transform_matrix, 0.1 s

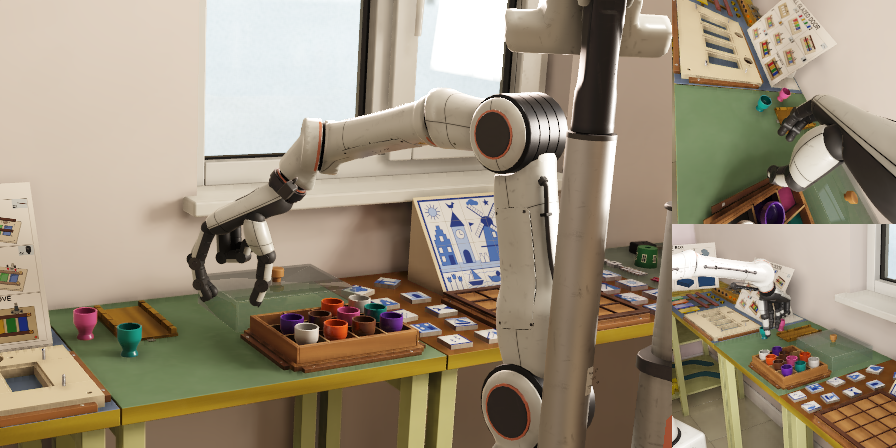R 645 6 886, 1 1 -100, 90 43 2, 63, tips 21 25 177, 34 109 178, 9 108 178, -14 57 92, -31 55 83. Base. Camera -564 1143 1382, 64 -74 -22, -75 -66 4
matrix: -0.430 0.903 0.014 0.645 0.903 0.429 0.009 0.006 0.002 0.017 -1.000 0.886; gripper: 0.063; thumb: 0.021 0.025 0.177; index: 0.034 0.109 0.178; middle: 0.009 0.108 0.178; ring: -0.014 0.057 0.092; little: -0.031 0.055 0.083
base: 0.000 0.000 0.000

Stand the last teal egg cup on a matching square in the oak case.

matrix: -0.430 0.903 0.027 0.679 0.903 0.429 0.013 0.052 0.001 0.030 -1.000 0.886; thumb: 0.021 0.024 0.177; index: 0.034 0.108 0.178; ring: -0.014 0.057 0.094; little: -0.030 0.055 0.084
